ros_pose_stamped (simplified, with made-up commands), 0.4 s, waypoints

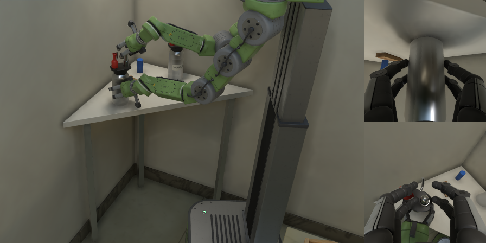R 553 -264 1073, 51 -54 -67, -73 -69 0, 27, tips 18 -22 147, 18 22 147, -18 22 147, -18 -22 146. L 572 -248 885, 49 -69 -54, 82 58 0, 67, tips 19 43 146, 18 -40 147, -18 -39 147, -18 43 147. Base. Camera 359 1517 1942, -3 -82 -57, -100 0 6
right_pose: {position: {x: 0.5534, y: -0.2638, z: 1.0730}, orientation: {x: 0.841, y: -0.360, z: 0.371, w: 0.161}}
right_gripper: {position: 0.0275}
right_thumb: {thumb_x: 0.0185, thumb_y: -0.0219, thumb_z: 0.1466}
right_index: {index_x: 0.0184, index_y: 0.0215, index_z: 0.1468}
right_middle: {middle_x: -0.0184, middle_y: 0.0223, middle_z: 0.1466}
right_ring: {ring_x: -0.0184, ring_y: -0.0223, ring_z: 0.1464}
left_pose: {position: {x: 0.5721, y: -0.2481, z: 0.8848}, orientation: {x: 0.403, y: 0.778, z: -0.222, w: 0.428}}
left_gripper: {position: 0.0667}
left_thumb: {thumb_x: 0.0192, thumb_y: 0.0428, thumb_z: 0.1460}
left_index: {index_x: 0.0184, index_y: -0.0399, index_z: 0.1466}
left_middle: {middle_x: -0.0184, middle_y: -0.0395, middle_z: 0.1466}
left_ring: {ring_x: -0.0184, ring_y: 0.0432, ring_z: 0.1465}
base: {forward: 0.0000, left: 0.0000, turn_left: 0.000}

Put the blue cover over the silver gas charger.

right_pose: {position: {x: 0.5550, y: -0.2737, z: 1.1020}, orientation: {x: 0.849, y: -0.389, z: 0.309, w: 0.178}}
right_gripper: {position: 0.0343}
right_thumb: {thumb_x: 0.0185, thumb_y: -0.0249, thumb_z: 0.1466}
right_index: {index_x: 0.0184, index_y: 0.0255, index_z: 0.1468}
right_middle: {middle_x: -0.0184, middle_y: 0.0254, middle_z: 0.1467}
right_ring: {ring_x: -0.0184, ring_y: -0.0253, ring_z: 0.1464}
left_pose: {position: {x: 0.5714, y: -0.2478, z: 0.8851}, orientation: {x: 0.403, y: 0.777, z: -0.223, w: 0.429}}
left_gripper: {position: 0.0519}
left_thumb: {thumb_x: 0.0185, thumb_y: 0.0250, thumb_z: 0.1435}
left_index: {index_x: 0.0174, index_y: -0.0098, index_z: 0.1396}
left_middle: {middle_x: -0.0194, middle_y: -0.0095, middle_z: 0.1396}
left_ring: {ring_x: -0.0194, ring_y: 0.0093, ring_z: 0.1386}
base: {forward: 0.0000, left: 0.0001, turn_left: 0.000}
